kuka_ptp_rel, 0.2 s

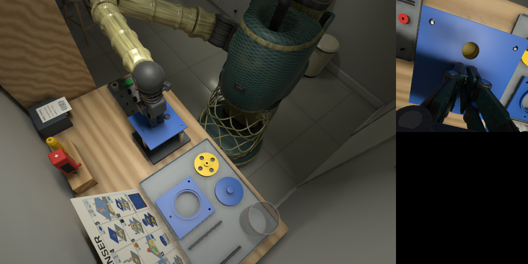R joints 117 45 84 113 113 94 -97, 632 -132 165, -1 1 -100, 27 96 0, 7. Torso joints 472. Camera 916 192 879, -42 -22 -88, -60 80 9

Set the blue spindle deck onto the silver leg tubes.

PTP_REL {A1 -0.57, A2 0.12, A3 0.19, A4 0.27, A5 -0.45, A6 -0.11, A7 0.17}
GRIP(0.0)
